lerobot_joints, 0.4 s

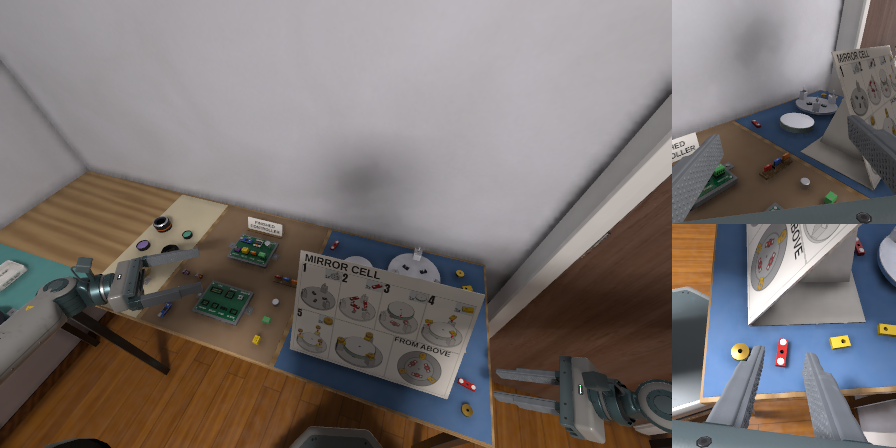R joints 66 89 -128 122 -72 7 -71, 305 -362 861, 27 57 -77, 91 -43 0, 40. L joints -8 55 -5 88 -39 61 -87, 503 378 972, 43 -89 -16, -86 -46 22, 128. Torso joints 846. Base. Camera 132 4 1570, 67 3 -74, 5 -100 0
{"right_j1.pos": 65.7, "right_j2.pos": 88.5, "right_j3.pos": -127.7, "right_j4.pos": 122.1, "right_j5.pos": -71.9, "right_j6.pos": 7.0, "right_j7.pos": -71.2, "right_grip.pos": 31, "left_j1.pos": -8.3, "left_j2.pos": 55.0, "left_j3.pos": -5.0, "left_j4.pos": 88.3, "left_j5.pos": -38.6, "left_j6.pos": 61.3, "left_j7.pos": -87.3, "left_grip.pos": 100, "t1.pos": 845.7, "forward.pos": 0.0, "left.pos": 0.0, "turn_left.pos": 0.0}

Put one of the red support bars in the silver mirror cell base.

{"right_j1.pos": 33.3, "right_j2.pos": 81.8, "right_j3.pos": -97.8, "right_j4.pos": 116.5, "right_j5.pos": -45.6, "right_j6.pos": 3.9, "right_j7.pos": -98.7, "right_grip.pos": 25, "left_j1.pos": -8.3, "left_j2.pos": 55.0, "left_j3.pos": -5.0, "left_j4.pos": 88.4, "left_j5.pos": -38.6, "left_j6.pos": 61.4, "left_j7.pos": -87.3, "left_grip.pos": 100, "t1.pos": 845.7, "forward.pos": 0.0, "left.pos": 0.2, "turn_left.pos": 0.0}
